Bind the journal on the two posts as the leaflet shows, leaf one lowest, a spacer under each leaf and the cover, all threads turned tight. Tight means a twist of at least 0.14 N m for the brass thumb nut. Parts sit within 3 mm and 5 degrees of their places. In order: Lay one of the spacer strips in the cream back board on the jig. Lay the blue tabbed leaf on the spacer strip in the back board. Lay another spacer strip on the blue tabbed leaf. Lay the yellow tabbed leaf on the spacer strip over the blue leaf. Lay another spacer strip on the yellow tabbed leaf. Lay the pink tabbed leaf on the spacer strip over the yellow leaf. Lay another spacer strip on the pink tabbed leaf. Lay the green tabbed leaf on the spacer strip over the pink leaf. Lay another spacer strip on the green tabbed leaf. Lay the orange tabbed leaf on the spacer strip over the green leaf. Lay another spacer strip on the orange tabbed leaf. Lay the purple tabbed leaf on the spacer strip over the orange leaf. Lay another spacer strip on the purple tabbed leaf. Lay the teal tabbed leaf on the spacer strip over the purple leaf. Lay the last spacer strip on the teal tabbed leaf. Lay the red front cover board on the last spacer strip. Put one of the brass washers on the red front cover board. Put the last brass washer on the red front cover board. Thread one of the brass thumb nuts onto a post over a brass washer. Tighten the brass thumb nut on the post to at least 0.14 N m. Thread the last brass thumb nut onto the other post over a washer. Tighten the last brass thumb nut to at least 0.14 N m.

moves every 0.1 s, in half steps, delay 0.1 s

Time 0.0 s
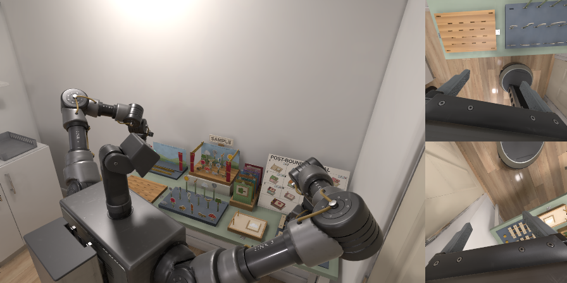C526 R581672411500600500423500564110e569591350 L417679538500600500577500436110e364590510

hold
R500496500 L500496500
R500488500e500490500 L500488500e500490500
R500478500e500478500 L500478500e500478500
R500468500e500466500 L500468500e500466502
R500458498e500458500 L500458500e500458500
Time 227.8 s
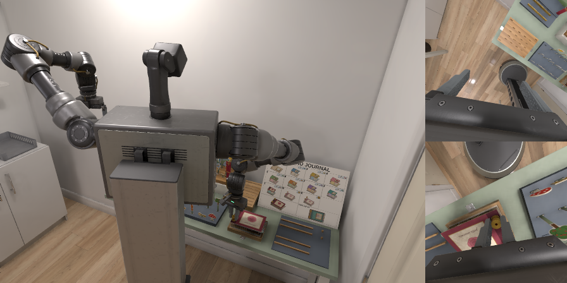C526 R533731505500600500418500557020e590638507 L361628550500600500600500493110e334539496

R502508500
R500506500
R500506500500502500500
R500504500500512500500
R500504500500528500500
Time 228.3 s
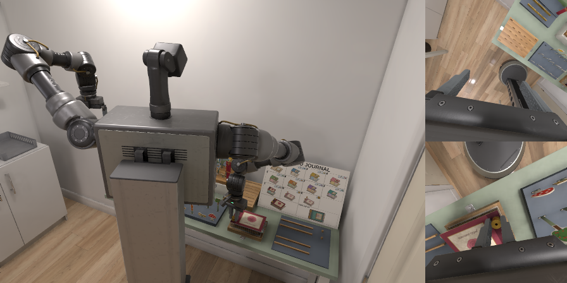C526 R533732505500600500419500558020e590639507 L361628550500600500600500493110e334539496

R500504502500564500500
R500504502500600500500
R500504502500618500500
R500504502500622500500e502506494
R500504502500624500500
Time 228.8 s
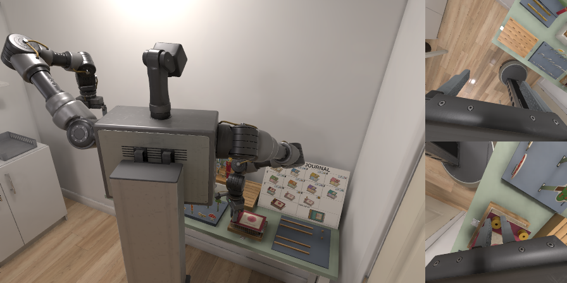C526 R533732506500600500479500598020e590640505 L361628549500600500600500493110e334539496

R502504502500624500500
R502504500500624500500
R502504500500624500500
R502504500500626500500
R502504500500624500500
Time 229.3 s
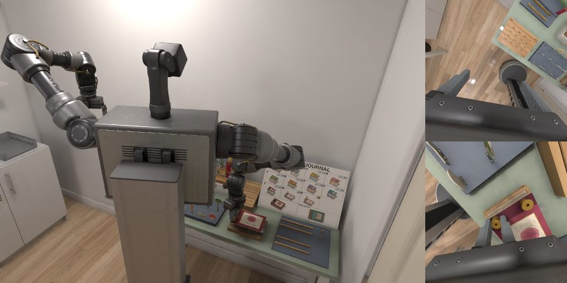C526 R533732506500600500571500571020e591642503 L361628550500600500600500493110e334539496

R502504498500626500500e500506494
R502504498500624500500
R502504498500622500500
R500504498500624500500e500498502
R500504498500624500500
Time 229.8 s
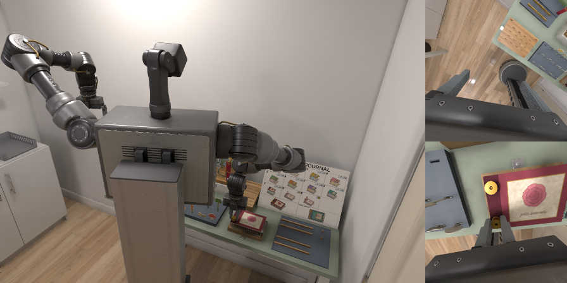C526 R534732506500600500591500459020e592644501 L361628550500600500600500493110e334539496

R500504498500624500500e500500500
R500504498500626500500
R498504498500624500500
R498504498500624500500e498500502
R498504498500624500500e498494508
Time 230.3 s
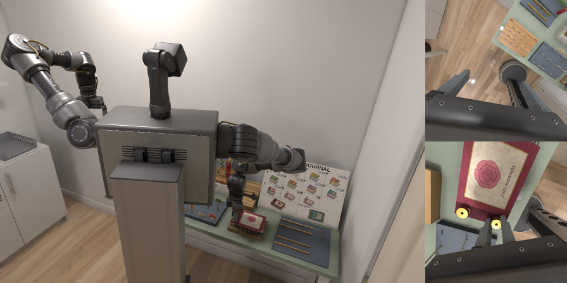C526 R534732506500600500504500400020e592644500 L361628550500600500600500493110e334539496

R498504498500624500500
R498504498500624500500
R498504500500622500500
R498504500500624500500e498496508
R498504500500626500500
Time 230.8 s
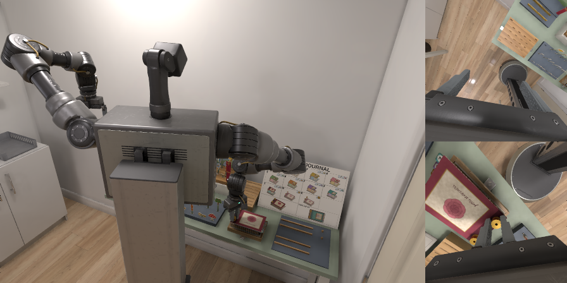C526 R534732505500600500413500451020e592645500 L361628549500600500600500493110e334539496

R498504500500616500500e500498504
R498504500500576500500
hold
hold
hold
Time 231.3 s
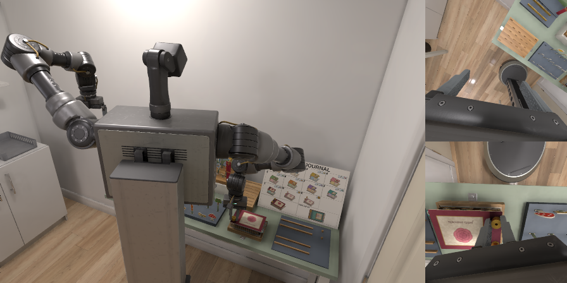C526 R533732505500600500401500515020e591644501 L361628549500600500600500493110e334539496

hold
R500504502500452500510
R500502504500402500508
R500502504500378500500
R500502502500374500500e500490510
R500500500500376500500
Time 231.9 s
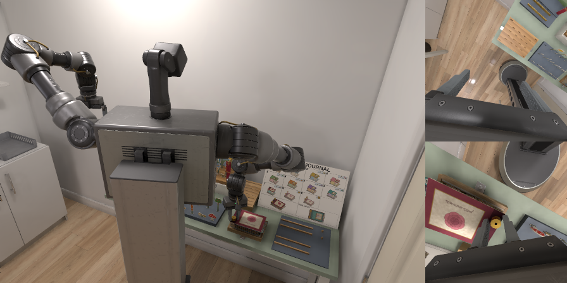C526 R533733506500600500408500461029e591643502 L361628550500600500600500493110e334539496

R500498500500376500500
R500500498500376500500
R500500500500376500500e498488512
R500500500500376500500
R500500500500376500500
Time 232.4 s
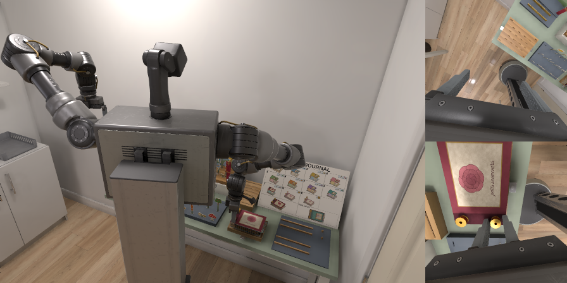C526 R533733506500600500495500400028e591641504 L361628550500600500600500493110e334539496

R500500500500374500500
R500500500500376500500e498488512
R500500500500376500500
R500500500500376500500
R500500500500376500500
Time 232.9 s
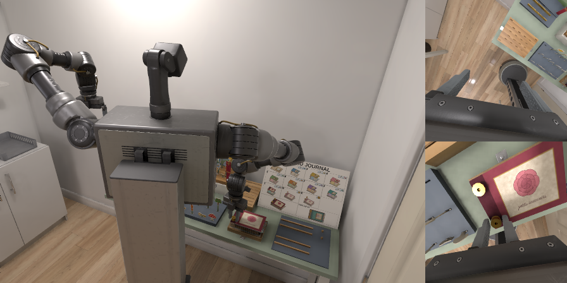C526 R533733506500600500588500452028e590638507 L361628550500600500600500493110e334539496

R500500500500376500500e496488512
R500500500500376500500
R500498500500376500500
R500500498500376500500
R500500500500374500500e496488512
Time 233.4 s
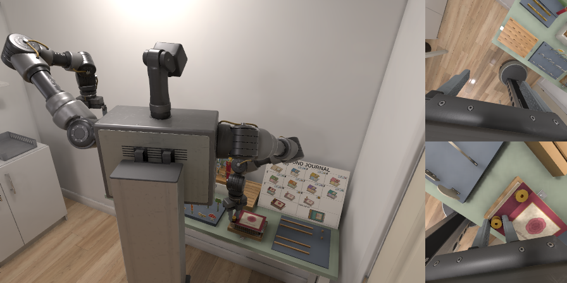C526 R533733506500600500582500557028e589636510 L361628550500600500600500493110e334539496

R502500500500376500500
R502500500500376500500
R500500500500376500500
R498500500500394500484e494488514
R500500500498474500500
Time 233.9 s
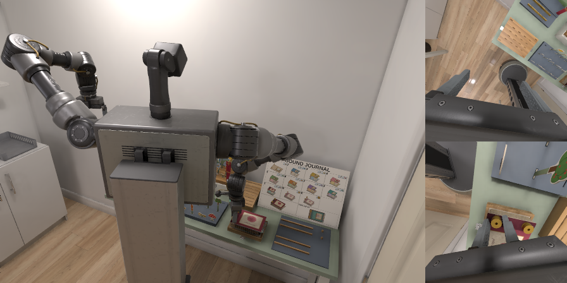C526 R533733506500600500484500599028e588633512 L361628550500600500600500493110e334539496

R500500500498566500500
R500500500500614500500
R500500498500624500500
R500500498500624500500e506508490
R502500500500624500500
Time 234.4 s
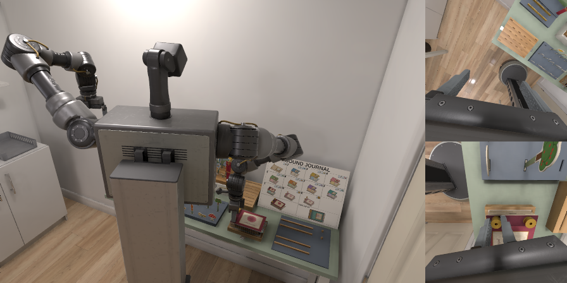C526 R533733506500600500528500596021e588634511 L361628550500600500600500493110e334539496

R500500500500624500500
R500500500500624500500
R500500500500624500500e502508492
R500500500500624500500
R500500498500626500500
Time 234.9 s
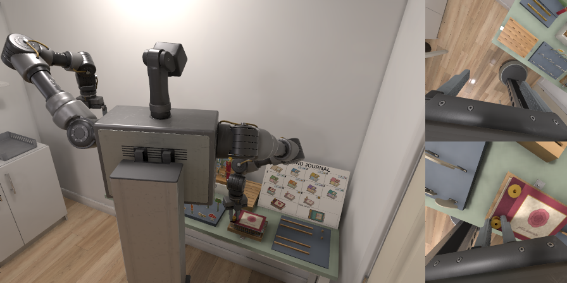C526 R533733506500600500599500517021e590637508 L361628550500600500600500493110e334539496

R500500498500624500500
R500500500500624500500e500508494
R500500500500624500500
R498500500500624500500
R498500500500626500500
